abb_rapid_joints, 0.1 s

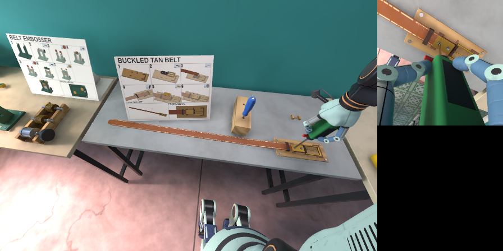R joints 27 9 104 2 56 61, 383 -209 149, -2 -6 -100, 3 -100 6, 35, tips 0 -20 144, 24 14 146, -27 12 145. Torso joints 171. Base. Head 9 57. Camera 48 221 607, 54 8 -84, 15 -99 0
MoveAbsJ [26.9,9.2,104.2,1.6,56.1,61.1], vmax, fine, tool0;
g_MoveTo 35.5;
Set_thumb [0.0,-19.9,144.3];
Set_index [24.2,13.8,145.6];
Set_middle [-27.1,11.6,145.0];
Set_torso [170.8];
Set_base [0.0,0.0,0.0];
Set_head [8.5,57.3];

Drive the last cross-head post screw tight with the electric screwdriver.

MoveAbsJ [26.9,9.5,104.5,1.7,55.6,61.6], vmax, fine, tool0;
g_MoveTo 20.6;
Set_thumb [0.0,-5.3,137.7];
Set_index [-10.9,-0.1,124.6];
Set_middle [8.9,0.6,126.0];
Set_base [0.1,0.0,0.0];
